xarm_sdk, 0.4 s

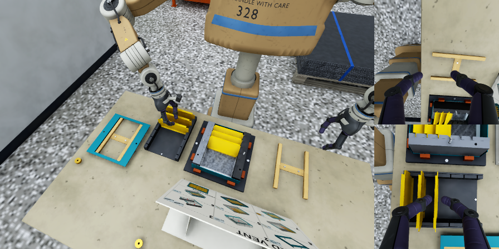R 356 -272 93, 6 34 -94, 99 -13 1, 17, tips 0 -17 146, 0 16 146. L 341 308 143, 1 -9 -100, 100 1 0, 55, tips 0 36 146, 0 -36 147. Base. Camera 798 -99 740, -55 -14 -82, -24 97 -1
right.set_servo_cartesian([356.2, -271.7, 93.1, 179.2, -20.0, 82.9])
right.set_gripper_position(115)
right.move_thumb(0.0, -17.3, 146.2)
right.move_index(0.0, 16.4, 146.4)
left.set_servo_cartesian([341.5, 307.7, 143.5, 179.8, 4.9, 90.6])
left.set_gripper_position(374)
left.move_thumb(0.0, 36.1, 145.8)
left.move_index(0.0, -35.9, 146.9)
base.move(0.0, 0.0, 0.0)

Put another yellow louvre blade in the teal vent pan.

right.set_servo_cartesian([355.9, -283.3, 93.0, 179.8, -20.0, 82.8])
right.set_gripper_position(114)
right.move_thumb(0.0, -17.4, 146.3)
right.move_index(0.0, 16.5, 146.5)
left.set_servo_cartesian([341.7, 307.9, 143.3, 179.8, 4.9, 90.6])
left.move_thumb(0.0, 36.6, 146.2)
left.move_index(0.0, -35.7, 146.9)
base.move(0.1, 0.2, 0.0)
